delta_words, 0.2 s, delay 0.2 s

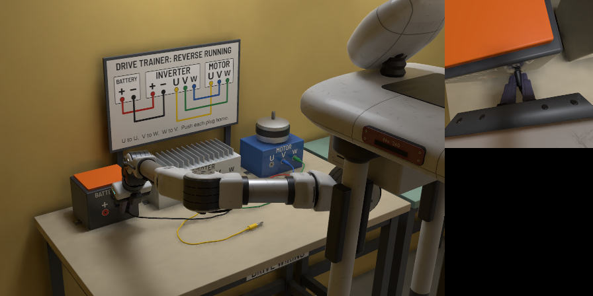R -287 884 1590, -27 87 40, 83 0 56, 12. Base. Camera 942, 1 39 92, 100 -1 0

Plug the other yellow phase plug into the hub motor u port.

R left 1 away 1 tipaway 1 tipleft 1 open 20 B500500500
